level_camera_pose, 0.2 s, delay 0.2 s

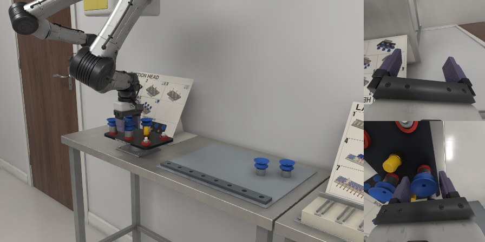R -203 386 1334, 1 100 0, -73 1 -69, 61. L -437 258 1745, 0 100 0, -50 0 86, 94. Base. Camera 489, 0 26 97, 100 -1 0
R449596583501600500427501431061 L391564686500600500450500586094 B500500500

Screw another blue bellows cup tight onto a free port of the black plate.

R450596583500600500515500401061
